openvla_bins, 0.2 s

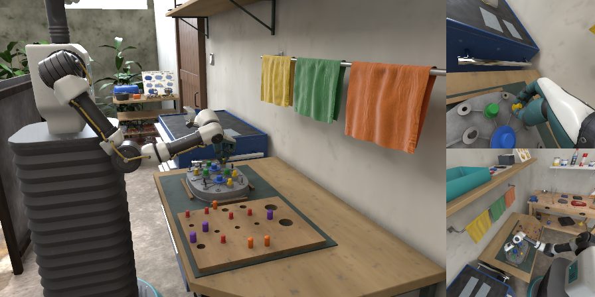R -2 46 1352, 5 93 36, 52 -34 79, 6, tips 14 36 124, 24 56 125, 6 57 126, -10 43 57, -22 42 52. Base. Camera 535, -2 -95 -31

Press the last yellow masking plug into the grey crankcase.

127 127 127 128 128 128 0 128 126 128 129 129 128 128 129 128 128 128 129 128 128 128 128 128 128
